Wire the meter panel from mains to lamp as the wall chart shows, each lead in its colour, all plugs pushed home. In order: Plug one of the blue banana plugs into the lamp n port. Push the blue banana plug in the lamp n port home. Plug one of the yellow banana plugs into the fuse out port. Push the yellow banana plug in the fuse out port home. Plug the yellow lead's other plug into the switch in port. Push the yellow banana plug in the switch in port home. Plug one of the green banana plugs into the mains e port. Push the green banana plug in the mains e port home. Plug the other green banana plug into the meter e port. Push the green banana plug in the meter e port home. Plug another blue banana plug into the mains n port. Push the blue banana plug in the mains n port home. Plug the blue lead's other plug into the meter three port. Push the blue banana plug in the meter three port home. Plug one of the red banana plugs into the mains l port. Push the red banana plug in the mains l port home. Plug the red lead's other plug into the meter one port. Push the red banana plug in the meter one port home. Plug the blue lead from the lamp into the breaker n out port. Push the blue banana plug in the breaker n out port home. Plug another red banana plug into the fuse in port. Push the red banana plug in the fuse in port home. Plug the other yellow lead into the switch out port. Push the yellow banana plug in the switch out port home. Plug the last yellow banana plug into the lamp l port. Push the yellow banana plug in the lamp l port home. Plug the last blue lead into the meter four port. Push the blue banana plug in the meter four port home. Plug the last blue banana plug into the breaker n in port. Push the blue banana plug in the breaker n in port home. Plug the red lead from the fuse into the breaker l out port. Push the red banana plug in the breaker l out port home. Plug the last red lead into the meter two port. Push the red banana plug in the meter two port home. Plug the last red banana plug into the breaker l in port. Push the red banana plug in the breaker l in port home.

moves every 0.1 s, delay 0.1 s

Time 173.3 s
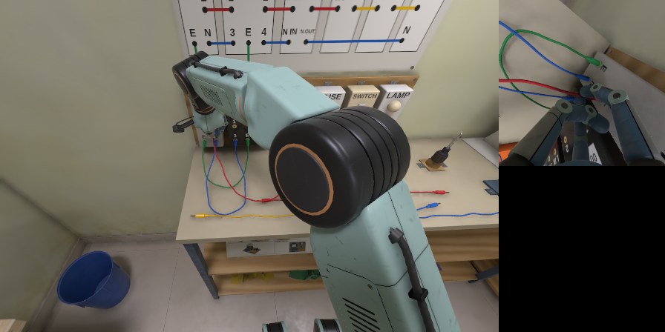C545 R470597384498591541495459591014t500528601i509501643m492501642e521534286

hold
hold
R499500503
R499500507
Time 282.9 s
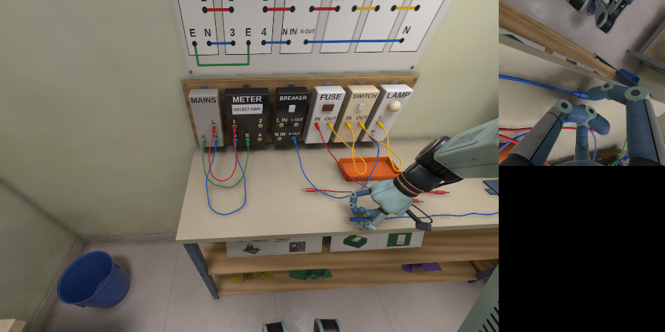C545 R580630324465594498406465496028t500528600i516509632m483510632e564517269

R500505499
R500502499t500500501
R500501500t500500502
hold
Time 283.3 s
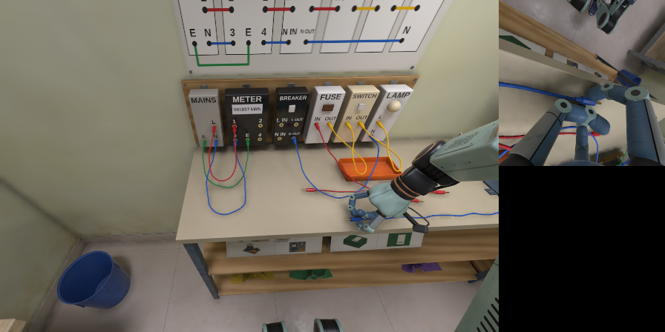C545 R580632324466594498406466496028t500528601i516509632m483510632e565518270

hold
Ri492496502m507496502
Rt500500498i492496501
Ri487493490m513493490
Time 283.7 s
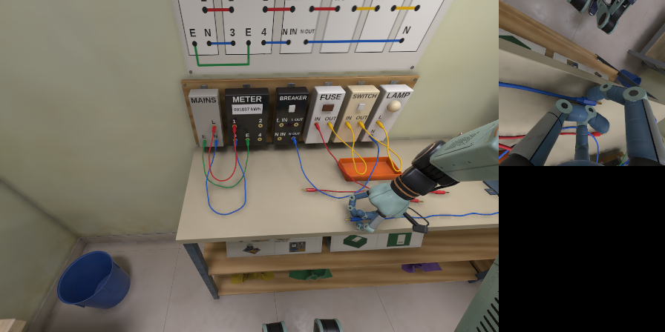C545 R580632325466594498406466496022t500528602i512507634m487508634e565517270

Ri487492489m513492489
Ri488495491m512494491
Ri488499494m511498494
Rt500500501
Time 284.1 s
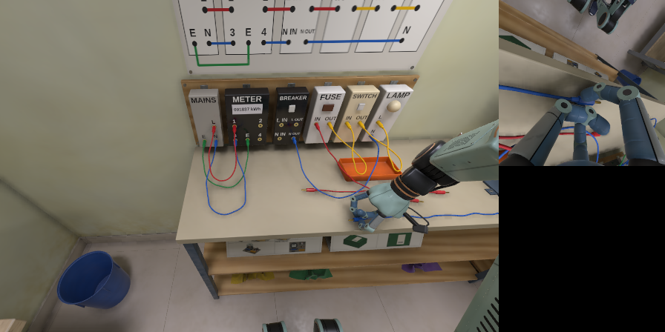C545 R580632324466594498406466496018t500528600i511501631m488503631e565518270

Rt500500502i488501494
hold
hold
R500489500
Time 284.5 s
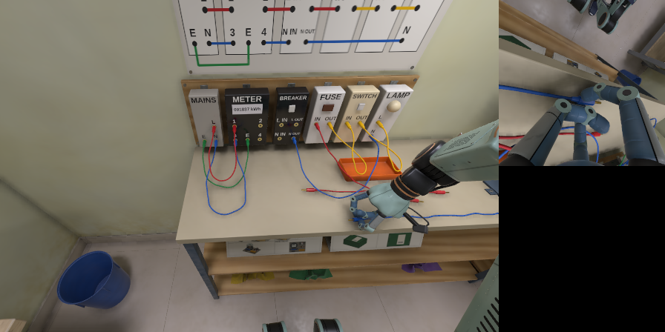C545 R580632324466594498406466496018t500528602i511501631m488503631e565518270

R499478501500501500500
R491473506500506500500
R483474513500511500500
R477483517500515500500
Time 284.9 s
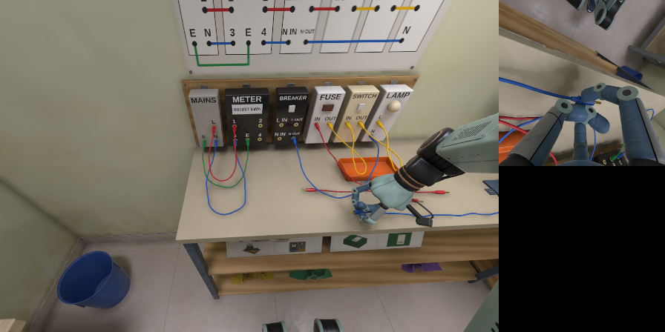C545 R577623327466594500406466502018t500528602i511501631m488503631e562515266

R473493519500517499500
R473497520500518499500
R473498520500518500500
R473498520500518500500
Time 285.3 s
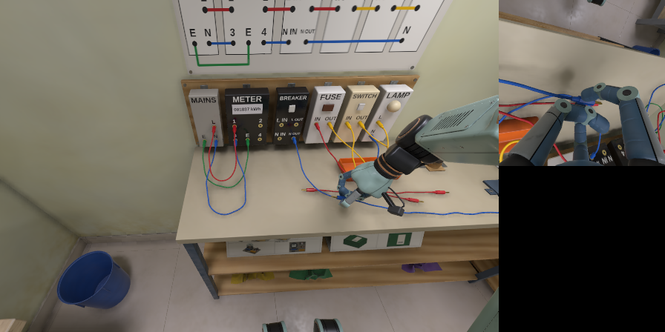C545 R564619337469595510410468530018t500528602i511501631m488503631e557513262

R473498520500518499500
R472498520500518499500
R472498520500518500500
R473498519500518500500
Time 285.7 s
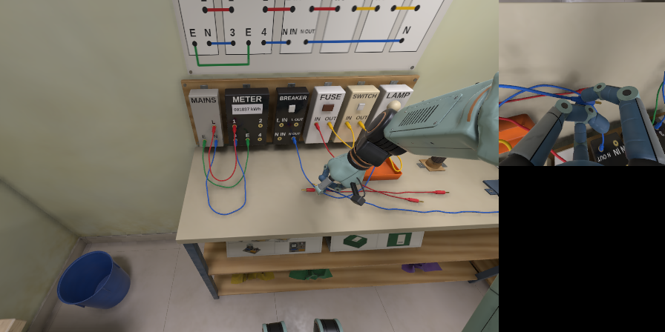C545 R554619345474595516419469550018t500528602i511501631m488503631e555513262

R472498520500518500500
R472498520499518499500
R472498520499518499500
R473498520500518500500
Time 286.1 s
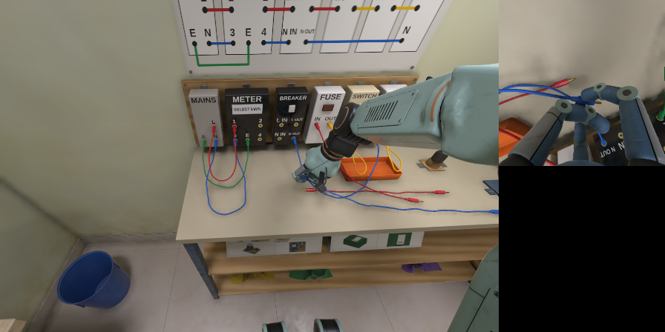C545 R542618354480596522436471571018t500528602i511501631m488503631e552514265

R472498520500518500500
R473498520500518500500
R472498520499518500500
R472498520499518500500
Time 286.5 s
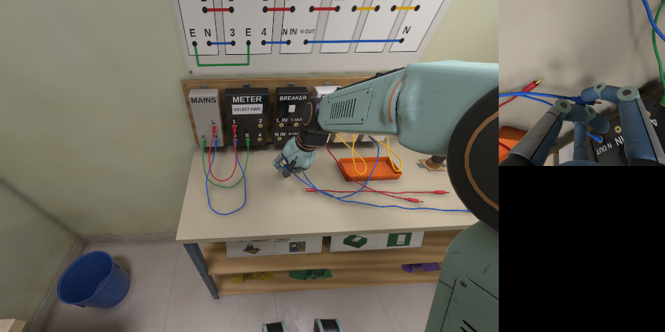C545 R530617363487596526458471586018t500528602i511501631m488503631e548516269

R472498521500518500500
R472498522500518500500
R473499523499518500500
R478499528499514500500
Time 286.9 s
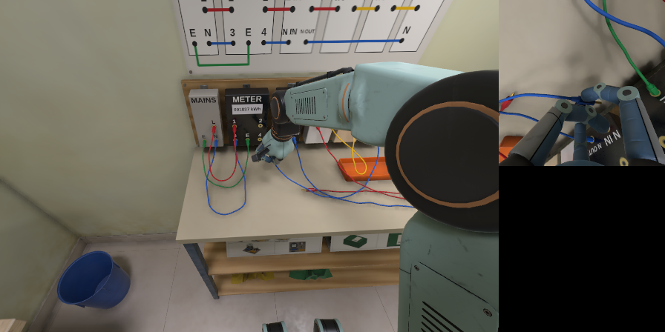C545 R518616372495596527482473595018t500528602i511501631m488503631e543521277

R484499532500509500500
R492500526501505500500
R497500517
R500499508
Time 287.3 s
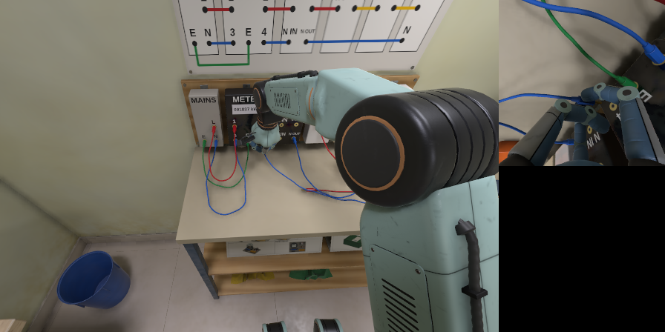C545 R512616384498596526494473596018t500528602i511501631m488503631e538530287

hold
hold
R500500500
hold
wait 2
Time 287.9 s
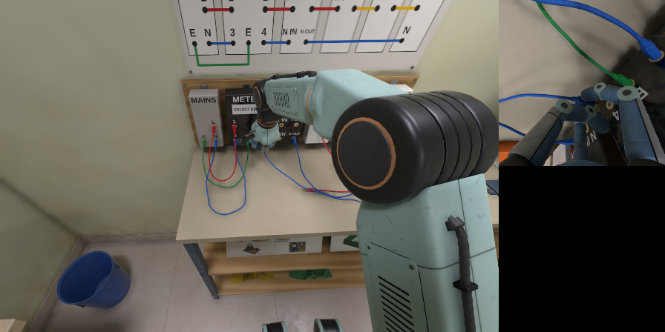C545 R512616385498596527494473596018t500528602i511501631m488503631e537531289

R496498502500505500500
R493497503500509500500
R495498504500506500500
R498500503
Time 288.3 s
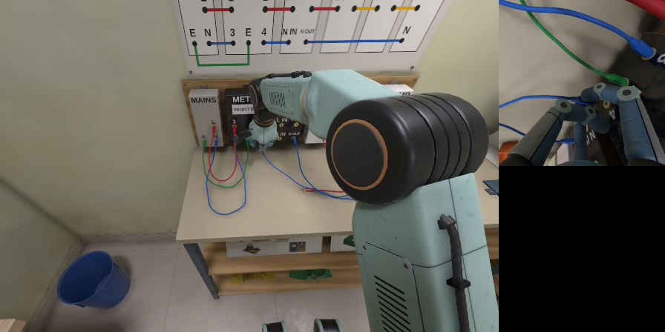C545 R510615386500596527502473596018t500528602i511501631m488503631e536532289

R500500504
R500500504
R500500503
R500500503
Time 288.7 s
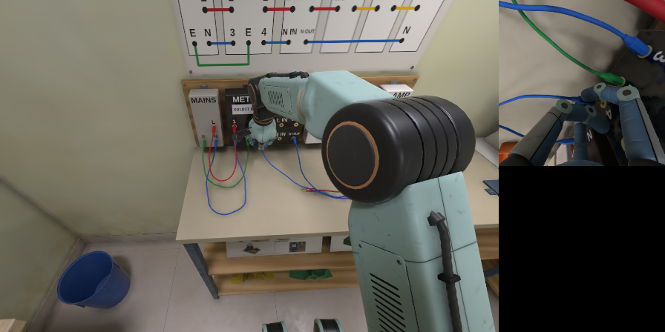C545 R510615388500596527502473596018t500528602i511501631m488503631e536534291

R500500504
R499500504501500500500
R499500505505499500500
R499500506509497500500
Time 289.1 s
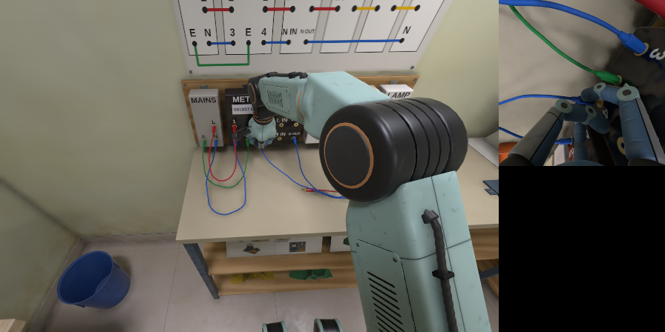C545 R510615390500595530502470595018t500528602i510501631m488503631e536534291

R499500508510497500500
R499499508509498500500
R500500504
R500499499
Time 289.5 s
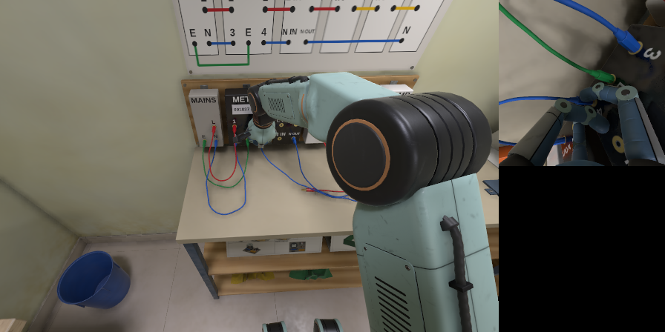C545 R509615392499591541499459591018t500528602i510500631m487501631e536531289

hold
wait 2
R500500500
hold
hold
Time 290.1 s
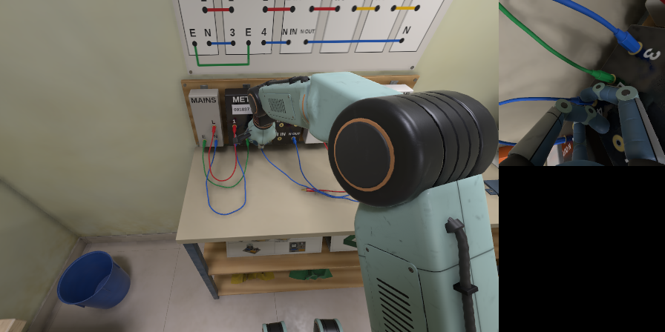C545 R509615392499591541499459591018t500528602i510501631m487502631e536531288

hold
Ri512507505m489507503
Ri513512508m487512508
Ri512514508m488514508
Rt500500498i501504505m502503504
R500500500i491498502m507496503
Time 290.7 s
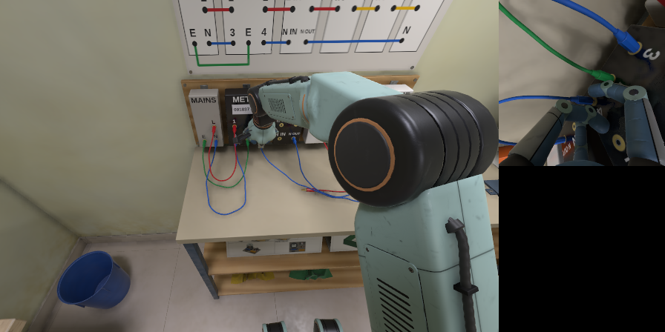C545 R509615392499591541499459591035t500528602i520509638m476514639e536531288

Ri491499501
R500501500500500500500i491499502m502497503
R500500500i498499503m500499503
Rt500500501i504499504m499500503
